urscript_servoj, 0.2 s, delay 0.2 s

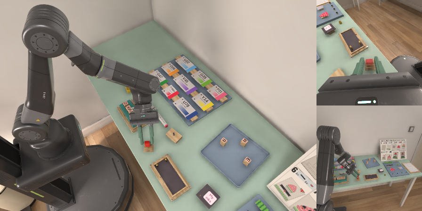R joints 15 41 92 128 -67 128, 430 -227 856, -29 -67 -69, -92 40 0, 30. Torso joints 390. Base. Camera 378 -638 1651, 17 56 -81, 90 -43 -11
servoj([0.2688, 0.7132, 1.6061, 2.2427, -1.1682, 2.2386])
rq_move(185)
set_torso([0.390])
set_base([0.000, 0.000, 0.0000])

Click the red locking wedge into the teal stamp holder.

servoj([0.2718, 0.7219, 1.6075, 2.2383, -1.1605, 2.2433])
rq_move(225)
set_base([0.000, 0.000, -0.0001])
